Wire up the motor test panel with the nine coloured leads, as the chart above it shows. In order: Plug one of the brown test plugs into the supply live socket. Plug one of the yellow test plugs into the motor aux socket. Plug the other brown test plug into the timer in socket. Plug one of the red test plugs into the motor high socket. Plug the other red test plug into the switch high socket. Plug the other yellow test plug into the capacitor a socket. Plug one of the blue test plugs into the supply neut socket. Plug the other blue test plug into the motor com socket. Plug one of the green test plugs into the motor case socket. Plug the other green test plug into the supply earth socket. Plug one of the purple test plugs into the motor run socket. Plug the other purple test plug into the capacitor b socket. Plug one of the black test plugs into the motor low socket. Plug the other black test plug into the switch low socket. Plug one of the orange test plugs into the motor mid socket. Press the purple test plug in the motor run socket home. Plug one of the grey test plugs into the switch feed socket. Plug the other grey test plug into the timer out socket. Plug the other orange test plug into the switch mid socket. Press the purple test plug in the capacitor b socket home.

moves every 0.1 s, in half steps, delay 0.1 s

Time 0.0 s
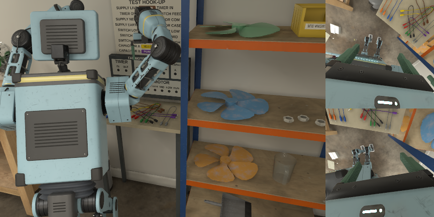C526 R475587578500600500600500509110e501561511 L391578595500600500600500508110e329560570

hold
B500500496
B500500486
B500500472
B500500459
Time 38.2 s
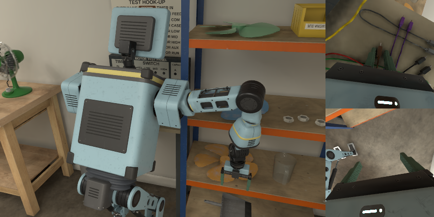C526 R581726493500600500593500464110e580596473 L485694641567574498496500400023e378620639

hold
hold
hold
hold
hold
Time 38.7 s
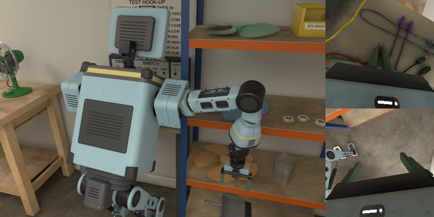C526 R581726493500600500593500464110e580596473 L485694642566575498497500400011e378620639

L501478496
L497454494
L483426494500494498500
Re498500500 L464416495500484500500e450450483
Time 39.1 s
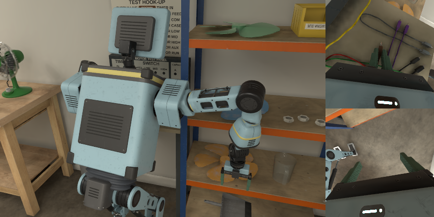C526 R581726493500600500593500464110e580596473 L483685640567574499498500400011e375616638

L442418510500472500500e431454475
L424432528500462500500e416470466
L416440541500456500500e417476461
L413448545498454500500e421484457
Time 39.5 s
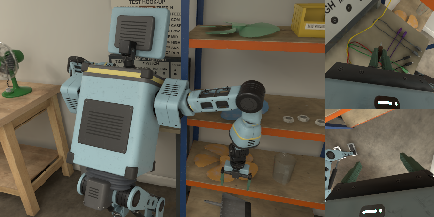C526 R581726493500600500593500464110e580597473 L468669645565574517524500403011e358608631

L413448545498454500500
L415444549500454500500
L415448549500454502500
L413448547500454502500e447494459
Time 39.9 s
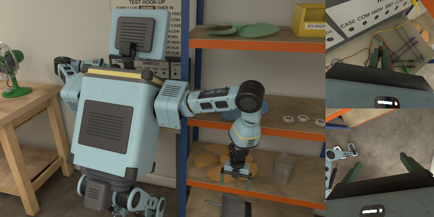C526 R581726493500600500593500464110e580596473 L447656657554574539559499419011e343607622

L411448545500454500500e455496460
L412448543500454500500
L410448540500452502500
L410446540502452502500e473510474
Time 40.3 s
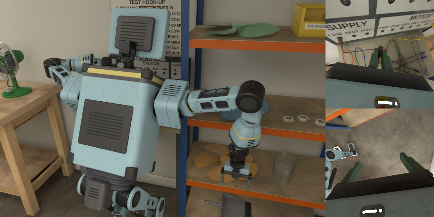C526 R581726493500600500593500464110e580597473 L430646664540574554581499441011e334607614

L414448543500454500500e480514481
L421454550500458500500e491508491
L449472564500468502500
L480492574500480502500
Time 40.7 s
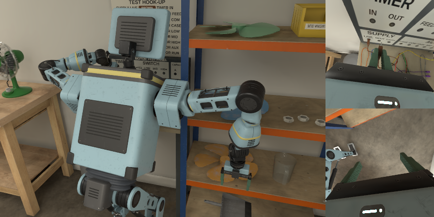C526 R581726493500600500593500464110e580596473 L414637675522574563595499468011e332609611

L502504563
L507506541502498500500
L505504521
L503500508
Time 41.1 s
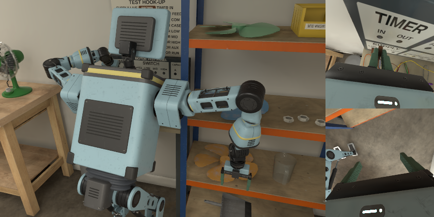C526 R581726493500600500593500464110e580596473 L414638685519574564596500472011e336608616

L501500504
hold
hold
hold
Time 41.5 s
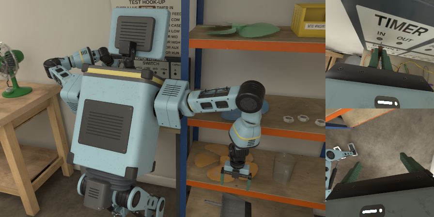C526 R581726493500600500593500464110e580596473 L414638686519574564596500471011e336608616

hold
hold
hold
L496496499502500498500
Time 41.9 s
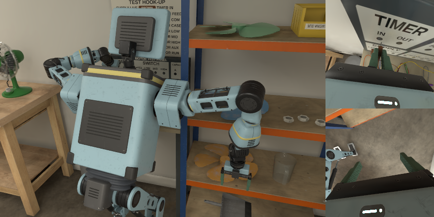C526 R581726493500600500593500464110e580596473 L414638686520574564596500471011e336608616

L492494499504498499500
L490494499506498499500
L494496503
L499498508502500498500
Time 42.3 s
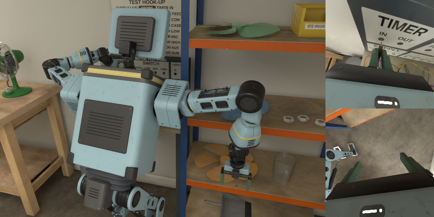C526 R581726493500600500593500464110e580596473 L413637686520572567596500472011e334609614

L503500510
L505500511
L505500511
L503500510
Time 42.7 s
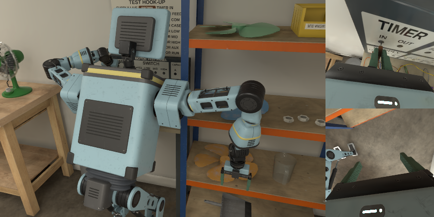C526 R581726493500600500593500464110e580596473 L413637688520571567596499472011e335609615

L504500513
L506500513
L506500515
L506500513
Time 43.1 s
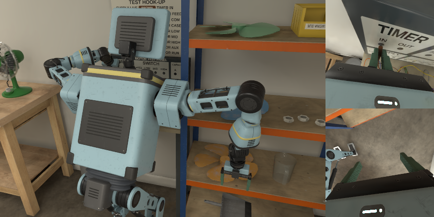C526 R581726493500600500593500464110e580596473 L414637690519572567596499473011e336608616

L506500515
L506500515
L506500515
hold
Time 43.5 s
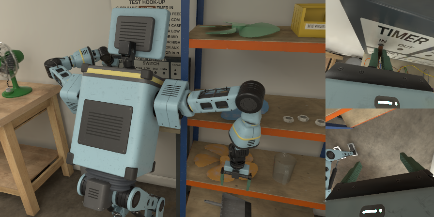C526 R581726493500600500593500464110e580596473 L414637690519572566596499473011e337608617

hold
L506500517
L508500519
L509500523
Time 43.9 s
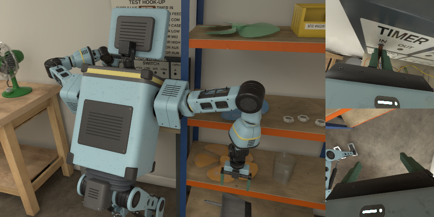C526 R581726493500600500593500464110e580596473 L414637690519573566596499473011e337608617

L509500525
L508502527
hold
hold
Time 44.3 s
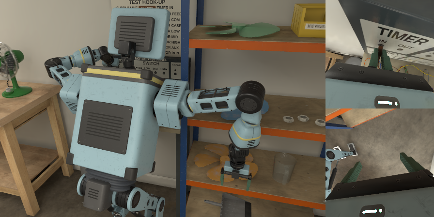C526 R581726492500600500593500464110e580596473 L414637690519573565596499473011e338608617

hold
L509502523508500499500
L507502521512500498500
L508504519513502496500
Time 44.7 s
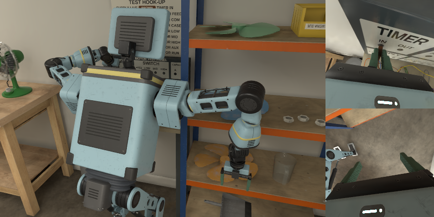C526 R581726493500600500593500464110e580597473 L414637691519570569596500473011e337609617

hold
L506502515
hold
hold
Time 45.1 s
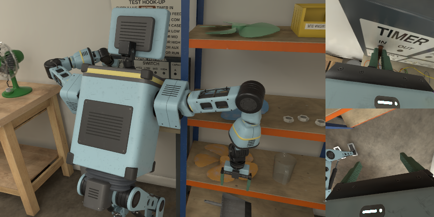C526 R581726493500600500593500464110e580596473 L414637691520569569596500472011e337609617

hold
hold
L503500504
L500500498
L501500496
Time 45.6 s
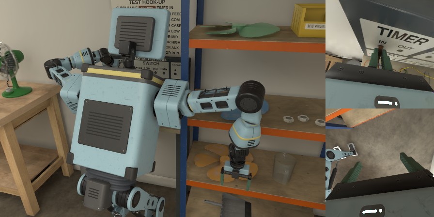C526 R581726493500600500593500464110e580596473 L414637691520569570596500472011e336609616

L501500496
hold
hold
L503500496498500500513
L501498494
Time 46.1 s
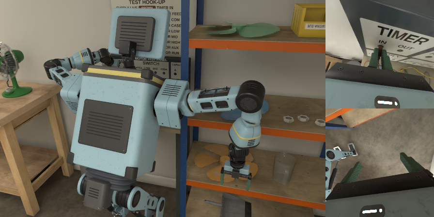C526 R581726493500600500593500464110e580596473 L414637691520569570596500472018e336609616

L494482481
L487466464
L482448439
L480444421500504500500
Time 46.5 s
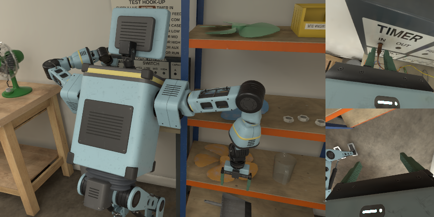C526 R581726493500600500593500464110e580596473 L412630683520569570596499472024e333609613

L488472412500522500500
L500512413498544502500
L516540429498566502500
L529552447496580501500
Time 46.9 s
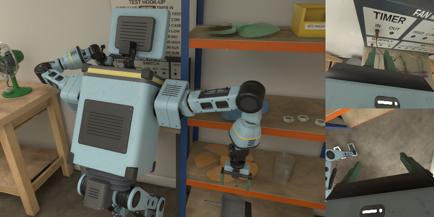C526 R581726493500600500593500464110e580596473 L412630665539569561584500445024e323615602

L536554456496584501500
L536554460498582500500
L536554460500582500500
L534554458500582502500
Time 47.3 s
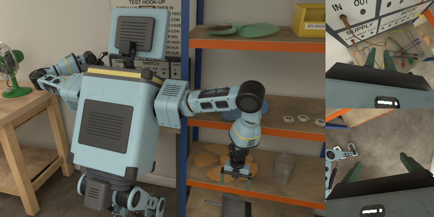C526 R581726493500600500593500464110e580596473 L418640657564571531544500410024e321619599

L536554456500584502500
L536556456500586502500
L535556452500588502500e548492565
L533556448500588502500e557492570
